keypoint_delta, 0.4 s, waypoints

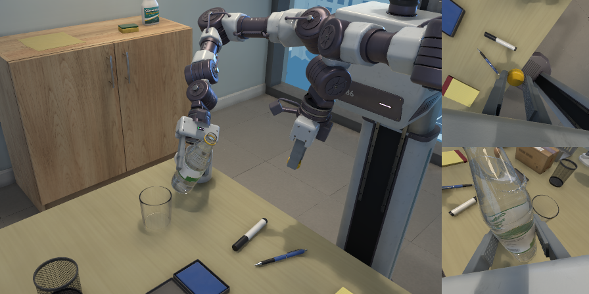R -56 601 906, -7 58 -81, -92 -36 -17, 61. L 184 509 810, -16 98 13, 46 -5 89, 30. Camera 1458, 1 50 86, 100 -3 0

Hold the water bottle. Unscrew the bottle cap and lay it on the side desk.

R387496496455525521472513526 L472635482534507463524503494
